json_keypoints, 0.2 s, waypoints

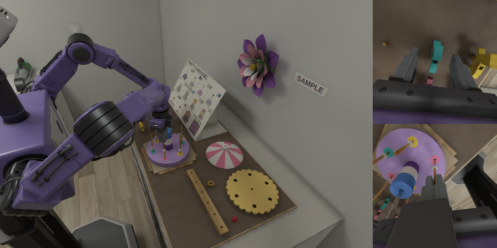R 479 -74 168, 0 0 -100, -69 -73 0, 5. L 536 196 52, 0 0 -100, -100 8 0, 57. Camera 280 -686 755, 35 70 -63, 89 -45 -1
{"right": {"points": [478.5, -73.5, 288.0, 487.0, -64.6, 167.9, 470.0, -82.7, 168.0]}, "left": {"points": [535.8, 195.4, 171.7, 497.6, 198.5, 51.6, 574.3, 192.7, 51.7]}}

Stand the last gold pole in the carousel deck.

{"right": {"points": [479.2, -74.4, 275.8, 486.0, -67.3, 155.8, 472.2, -81.8, 155.8]}, "left": {"points": [535.9, 195.4, 171.5, 497.7, 198.5, 51.4, 574.4, 192.7, 51.5]}}
